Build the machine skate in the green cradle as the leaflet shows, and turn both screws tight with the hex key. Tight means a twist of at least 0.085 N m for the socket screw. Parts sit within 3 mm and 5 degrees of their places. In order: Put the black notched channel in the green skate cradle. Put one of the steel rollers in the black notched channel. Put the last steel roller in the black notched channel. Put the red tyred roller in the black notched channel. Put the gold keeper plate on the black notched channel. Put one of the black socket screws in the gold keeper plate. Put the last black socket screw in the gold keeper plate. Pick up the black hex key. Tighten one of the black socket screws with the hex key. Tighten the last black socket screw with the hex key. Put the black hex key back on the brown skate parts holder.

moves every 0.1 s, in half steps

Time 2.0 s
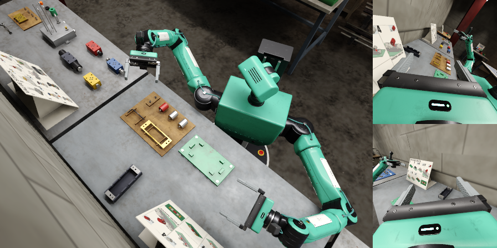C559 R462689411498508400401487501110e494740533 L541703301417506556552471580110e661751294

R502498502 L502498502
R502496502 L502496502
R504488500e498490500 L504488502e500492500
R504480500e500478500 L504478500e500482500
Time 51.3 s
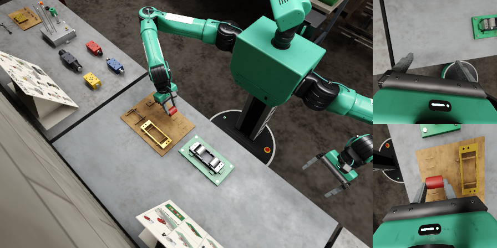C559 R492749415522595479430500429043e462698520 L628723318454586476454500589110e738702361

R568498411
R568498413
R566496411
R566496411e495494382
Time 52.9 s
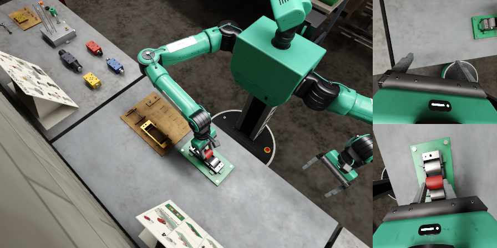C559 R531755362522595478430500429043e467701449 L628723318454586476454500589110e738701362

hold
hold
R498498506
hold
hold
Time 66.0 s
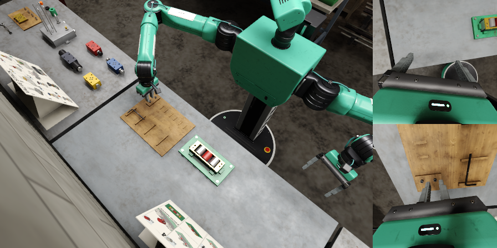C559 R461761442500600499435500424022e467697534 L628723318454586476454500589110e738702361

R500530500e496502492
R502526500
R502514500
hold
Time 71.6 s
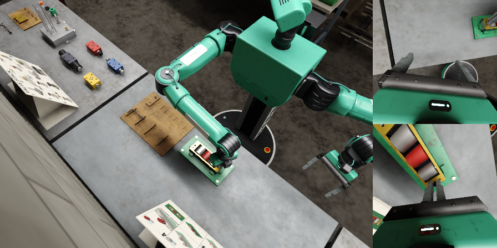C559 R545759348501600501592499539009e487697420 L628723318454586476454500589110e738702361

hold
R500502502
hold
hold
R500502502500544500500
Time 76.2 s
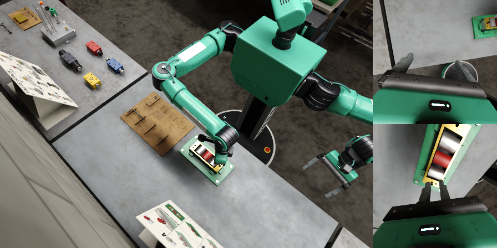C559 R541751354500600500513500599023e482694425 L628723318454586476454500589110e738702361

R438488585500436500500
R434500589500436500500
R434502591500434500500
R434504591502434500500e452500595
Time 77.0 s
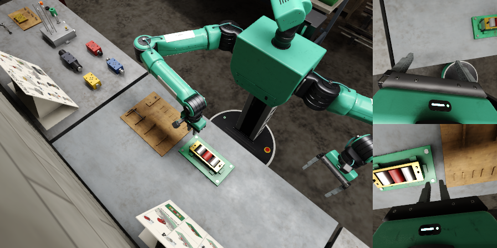C559 R513750390500600500425500566023e461694466 L628723318454586476454500589110e738702362

R434502591500434500500
R434504589502434500500
R434504589502432502500
R434504591500432502500
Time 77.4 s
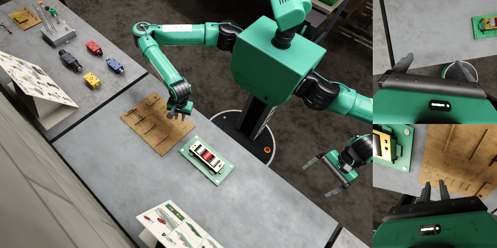C559 R499752409500600500402500522023e458696491 L628723318454586476454500589110e738702362

R434502591500434500500e511498618
R434502591500434500500e517498616
R436502589500432500500e526502611
R436504589502434500500e530504605
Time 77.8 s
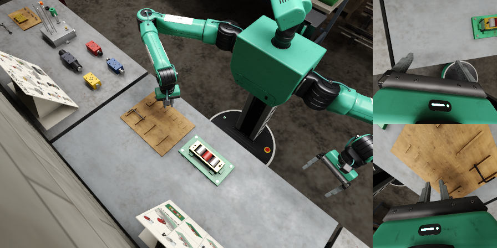C559 R485752427500600499404500473023e461696517 L628723318454586476454500589110e738701362

R436506591502434500500e536506601
R436510587500436500500e540504595
R440518581500438500500e540504583
R457528559500454502500
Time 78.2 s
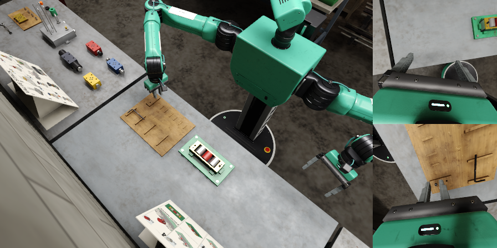C559 R471755445501600500426500432023e469697538 L628723318454586476454500589110e738702361

R477534534500472502500
R492522514502488500500
hold
hold
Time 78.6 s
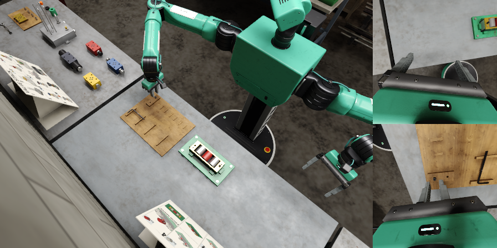C559 R468760449501600500435501424023e471698541 L628723318454586476454500589110e738702361

hold
hold
hold
R502500500
R504500498
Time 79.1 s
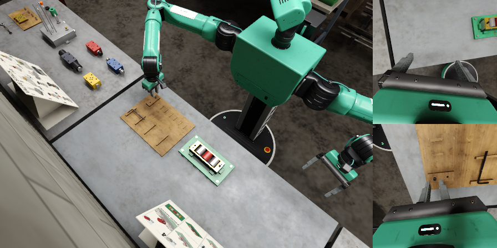C559 R468760449500600500435500424023e471698541 L628723318454586476454500589110e738702361

hold
hold
hold
R500514502
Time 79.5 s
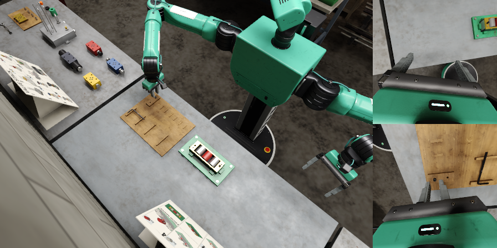C559 R468760449500600500435500424023e471698541 L628723318454586476454500589110e738702361

R500528502
R502532502
R502526500
R502514502
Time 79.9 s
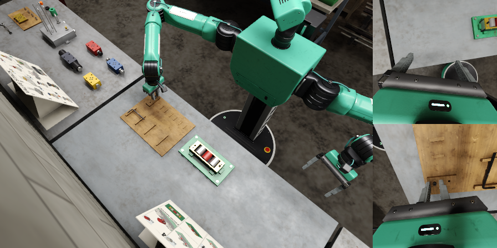C559 R468766449501600500435501424023e471700540 L628723318454586476454500589110e738702361

R502504502
hold
R502498500500500500477
R500498500
hold
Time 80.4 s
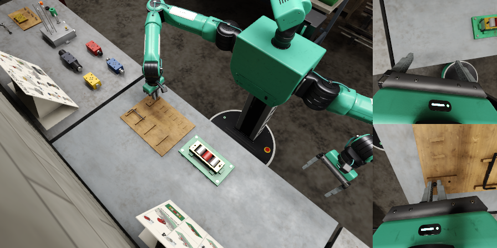C559 R468766449501600500435501424009e471700540 L628723318454586476454500589110e738702361

R502500502
R502500502
hold
hold
R502480502
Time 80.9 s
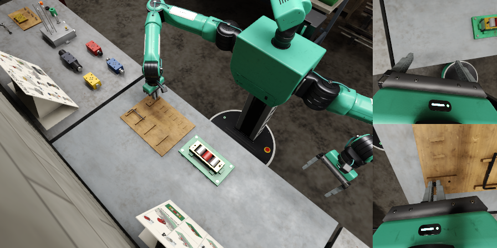C559 R468766449501600500435501424009e471700540 L628723318454586476454500589110e738702361

R502458500
R506442494
R512438484500496500500
R521446470500474500500
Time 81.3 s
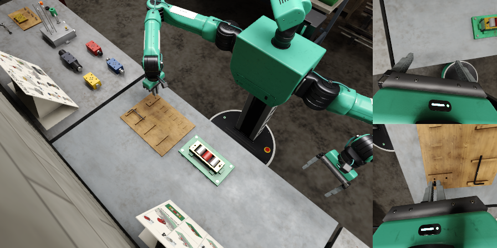C559 R470754447500600500438500422009e470698540 L628723318454586476454500589110e738702361

R529458457500448500500e477486455 Le500502498
R541474441500432500500e467488437
R550484427500424500500e464494419
R556494421500420500500e464496411
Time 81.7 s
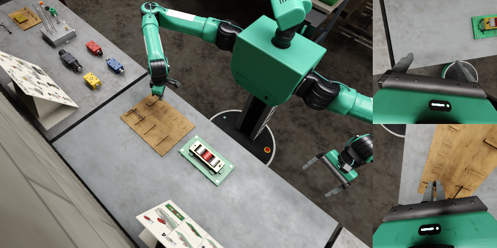C559 R479750433500600500484500401009e464696526 L628723318454586476454500589110e738701361

R554496421498420500500e470498405
R554498421498422500500e474498405
R556498421500422500500e478498399
R556498421500422500500e484494396
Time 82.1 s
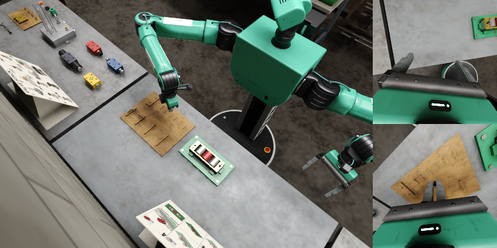C559 R490750416500600500542500409009e459695505 L628723318454586476454500589110e738701362

R554498421498420500500
R554498423498420500500
R554500423500422500500
R556500423500422500500
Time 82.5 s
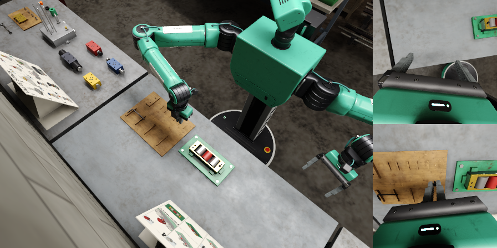C559 R502750399500600501585500448009e458695483 L628723318454586476454500589110e738702361

R556498421498420500500
R554498423498420500500
R552500423500422500500e524494403
R550504429500424500500
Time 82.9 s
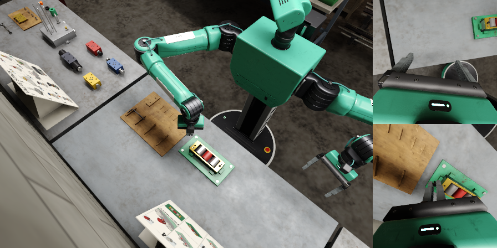C559 R513750382500600501600500504009e462695462 L628723318454586476454500589110e738702361

R543510437498432500500
R529520461498456500500
R514528482498480500500
R504518496
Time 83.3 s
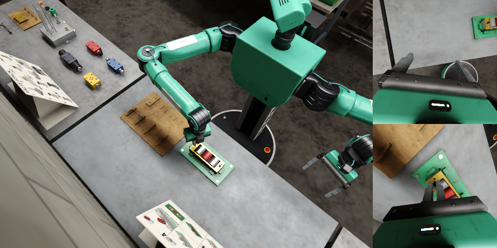C559 R519755374500600500595500531009e466697451 L628723318454586476454500589110e738702361

R500506502
hold
hold
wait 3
R498498506
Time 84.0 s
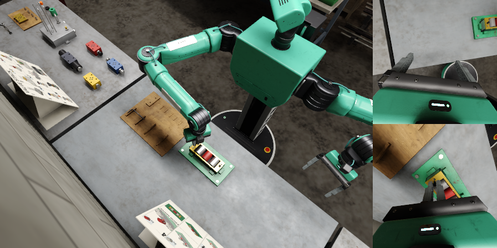C559 R519755374500600500595500531009e466698450 L628723318454586476454500589110e738702361

hold
hold
hold
R500508502
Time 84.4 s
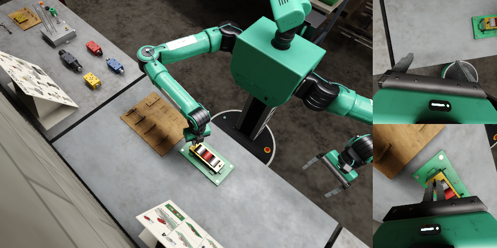C559 R518755375500600500595500531009e466698451 L628723318454586476454500589110e738702361

R500516502
R500522502
R500520502500500500500
hold
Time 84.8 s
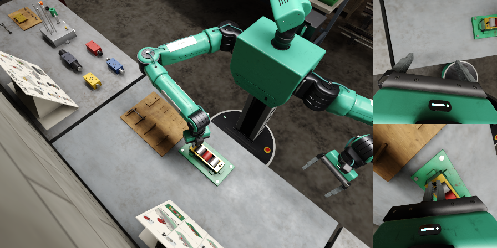C559 R518759375500600500595500531009e466700451 L628723318454586476454500589110e738702361

R500504502
hold
hold
R500504502500546500500
R500504502500590500500
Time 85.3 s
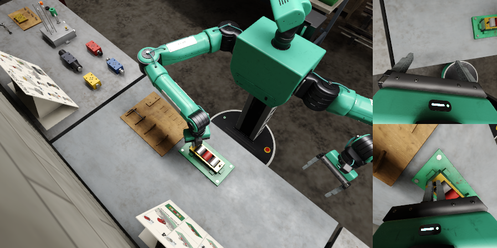C559 R518759375500600500600500509008e466700451 L628723318454586476454500589110e738702361

R500504502500608500500
R498504502500608500500
R498504502500610500500
R498504502500610500500
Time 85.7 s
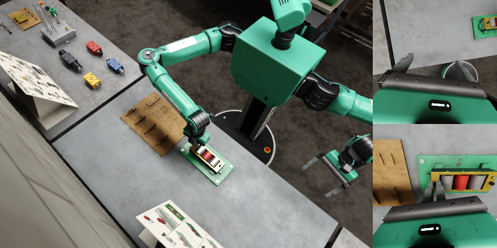C559 R518759375500600501577500436008e466701451 L628723318454586476454500589110e738702361

R498504502500610500500e500498500
R498504502500610500500
R498504502500610500500
R498504502500610502500
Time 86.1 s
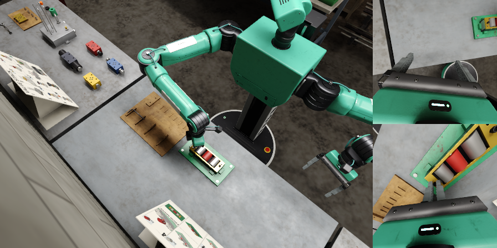C559 R518759375501600501507501400008e466701451 L628723318454586476454500589110e738702361

R498504502500610502500
R498504502500610502500
R498504504500610500500
R498502504500610500500
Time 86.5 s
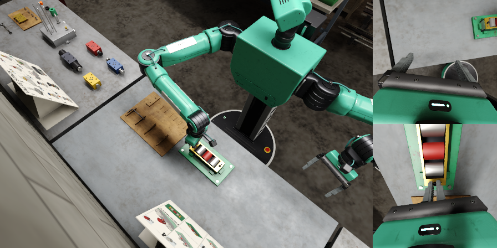C559 R518759375501600501433501426008e466703451 L628723318454586476454500589110e738702361

R498502504500612502500
R498502504500610502500
R500502504500610502500
R500502504500610500500
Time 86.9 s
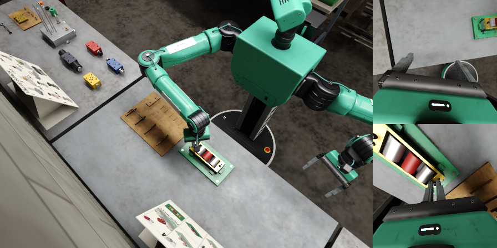C559 R518759375500600500400500497008e466704451 L628723318454586476454500589110e738702361

R500502504500610500500
R500502504500610500500e500502500
R500502504500610500500
R500502504502610500500
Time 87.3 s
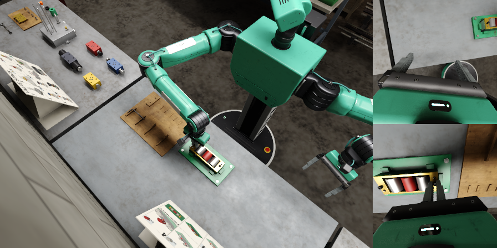C559 R518759375501600500428500570008e466705451 L628723318454586476454500589110e738702361

R500502504502610500500
R500502504500610500500
R500502504500610500500
R500502504502610500500
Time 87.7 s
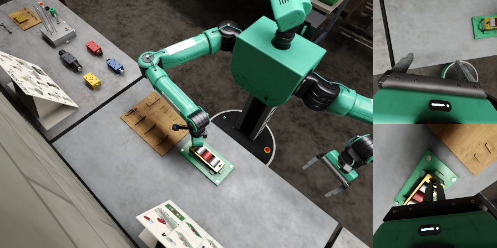C559 R518759375501600500501500600008e466707451 L628723318454586476454500589110e738702361

R500502504502610500500
R500502504500602500500
R500502504500566500500
hold
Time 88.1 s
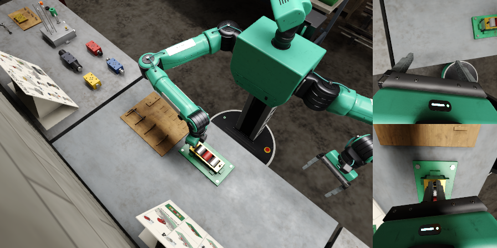C559 R518759375501600500556500583008e466709451 L628723318454586476454500589110e738702361

hold
hold
R500502504502500500515
R500502504502500500514
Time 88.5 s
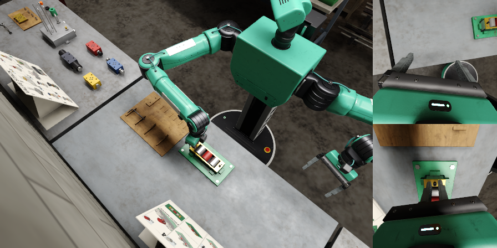C559 R518759375501600501556499583024e467709451 L628723318454586476454500589110e738702361

hold
hold
R500488502496492498500
R500470502494478496500
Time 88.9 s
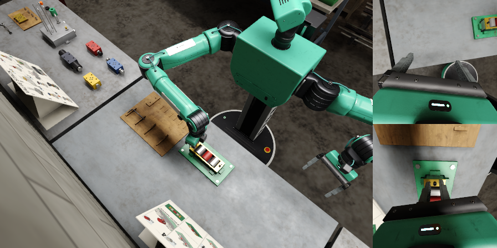C559 R518758375502600499552500585022e466709451 L628723318454586476454500589110e738702361

R494460506490462492500
R486458512484446490500
R467468525480436490496e476492567
R447480541476432491500
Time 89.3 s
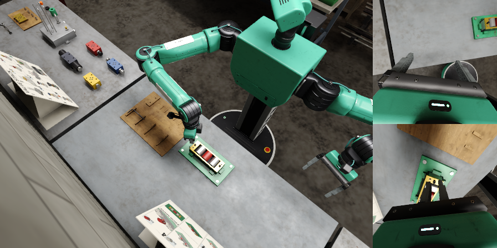C559 R513751378511599490514508599018e463707460 L628723318454586476454500589110e738702361

R433492553476434493500
R427502558474434493500
R425508556472436495500
R425510556470436499500
